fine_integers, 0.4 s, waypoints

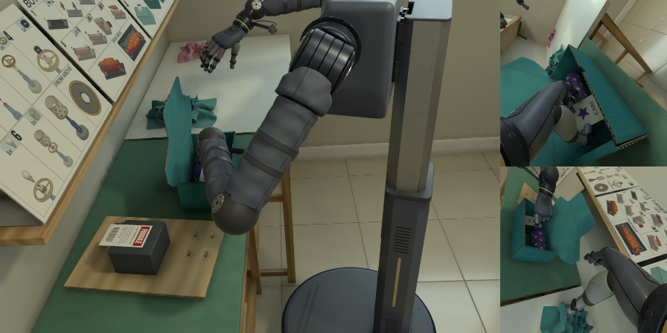R 516 -265 254, 36 18 -91, 29 91 30, 96, tips 15 -12 123, 21 106 124, 4 106 125, -13 107 122, -28 104 102. L 439 71 59, 28 9 -96, -29 96 0, 34, tips 14 -14 111, 15 -80 112, 6 -45 62, -10 -43 56, -22 -41 51. Base. Camera -121 1063 881, 32 -75 -58, -94 -33 -9
51575,-26544,25389,4951,27431,3516,9600,1494,-1204,12306,2111,10567,12423,395,10634,12532,-1254,10670,12162,-2815,10437,10222,43875,7129,5897,-4169,28163,663,3358,1433,-1371,11130,1520,-7967,11180,648,-4490,6246,-1036,-4262,5621,-2221,-4139,5122,0,0,0

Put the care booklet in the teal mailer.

51517,-26539,25343,4951,27428,3515,9600,1492,-1200,12307,2112,10562,12425,393,10631,12533,-1256,10666,12164,-2816,10434,10224,43839,7179,4469,-4174,28145,659,1908,1424,-1670,11030,1522,-7666,11079,646,-4492,6238,-1067,-4300,5657,-2189,-4137,5116,24,4,1
